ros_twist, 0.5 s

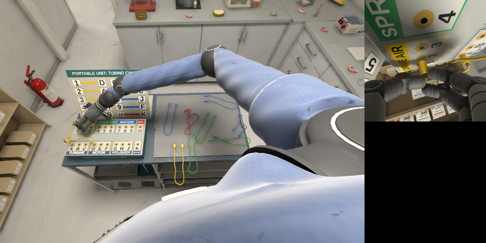R 786 260 98, 13 81 -58, -88 36 31, 0, tips 0 -10 159, 15 13 160, -15 5 160. Base. Head -25 58. Camera 120 -33 900, 47 -22 -85, -43 -90 0

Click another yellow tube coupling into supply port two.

twist: {linear: {x: -0.003, y: 0.000, z: -0.018}, angular: {x: 0.00, y: 0.00, z: 0.00}}
gripper: {position: 0.001}
thumb: {thumb_x: 0.000, thumb_y: 0.006, thumb_z: -0.004}
index: {index_x: 0.000, index_y: -0.004, index_z: -0.002}
middle: {middle_x: 0.000, middle_y: -0.002, middle_z: -0.002}
cmd_vel: {linear: {x: 0.000, y: 0.000}, angular: {z: 0.000}}
head: {pan: 0.00, tilt: 0.00}
